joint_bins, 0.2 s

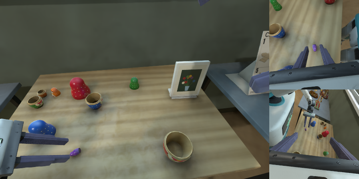R joints 91 63 -21 124 -47 91 -13, 270 -146 410, 25 74 -62, 94 -4 34, 128. L joints 64 88 -73 140 -80 52 -30, 317 180 58, 15 -58 -80, -97 -26 1, 44. Torso joints 389. Base. Head -11 45. Camera 150 -15 452, 70 -13 -71, -18 -98 0

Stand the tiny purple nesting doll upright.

128 128 128 128 128 128 128 255 116 144 117 122 166 94 71 88 128 128 128 128 128 128
